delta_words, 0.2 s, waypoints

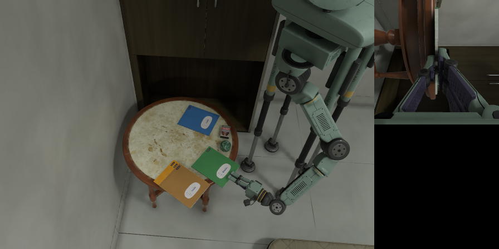R 217 1411 793, -79 0 62, 0 -100 0, 4. Base. Camera 1933, 0 79 62, 100 0 0

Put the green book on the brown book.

R left 34 up 34 near 30 tipnear 1 close 4 B500500500
